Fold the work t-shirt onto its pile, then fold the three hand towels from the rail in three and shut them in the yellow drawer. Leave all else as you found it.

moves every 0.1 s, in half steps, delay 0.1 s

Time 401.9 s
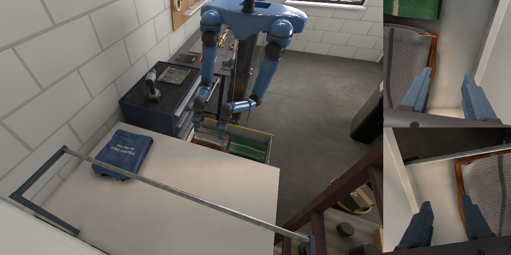C548 R506762483493598481534521592043e527726569 L549762464493598481466480408046e614726522

R525500553
R528500558500500500495
R528502561
R527502559500500500494
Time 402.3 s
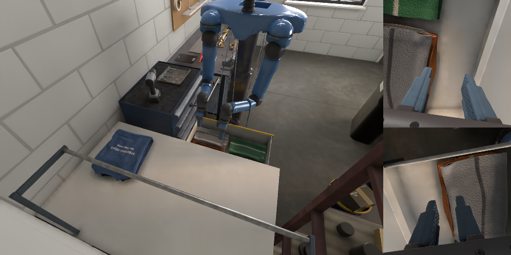C548 R513762497492598480534521592027e530727584 L549762464493598481466480408046e614726522

R530502560
R530504560500500500495
R528504561
R528504561500500500494
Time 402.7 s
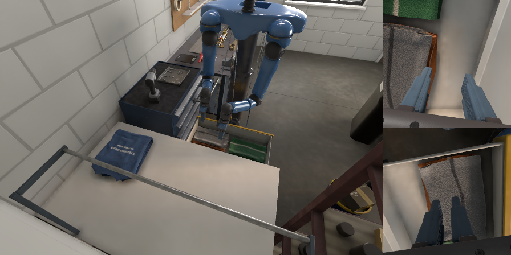C548 R518763508492598480534521591016e531726595 L549762464493598481466480408046e614726522

R530508560
R530512557499500498497
R528514558
R528516558500500500495
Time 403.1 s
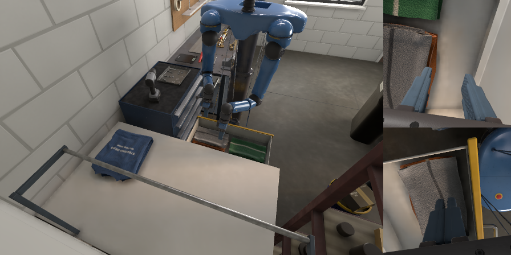C548 R525765521492598479534522591004e530722610 L549762464493598481466480408046e614726522

R528522553498500501500
R529530548
R528542539497500499500
R523552528496500501500
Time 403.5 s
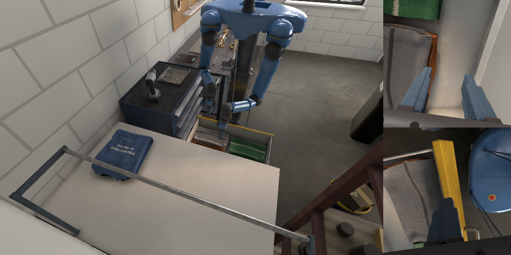C548 R532772533492597478534524591000e520715625 L549762464493598481466480408046e614726522

R515560516496500501500
R509562506497500502500
R504558499497500502500
R500550493
